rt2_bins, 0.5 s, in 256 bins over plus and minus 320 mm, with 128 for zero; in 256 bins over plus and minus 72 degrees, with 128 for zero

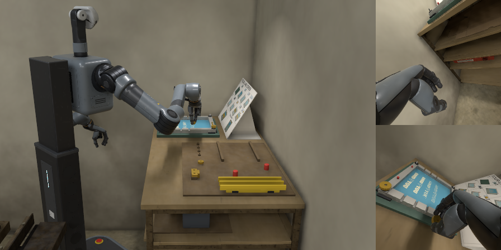R 560 -234 986, -1 0 -100, 83 55 -1, 18, tips 17 29 124, 25 62 125, 6 65 125, -14 43 56. L 290 261 788, 1 0 -100, -100 0 -1, 30, tips 17 -24 124, 26 -70 125, 6 -70 125, -13 -41 66. Base. Camera -865 -1546 1597, 69 65 -31, 69 -72 1

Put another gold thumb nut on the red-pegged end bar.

0 142 183 128 128 128 151 247 128 128 128 128 128 128 128 128 128 128 128 128 128 128 128 128 128 128 175 128 128 128 128 128 128 128 128 128 128 128 128 128 128 128
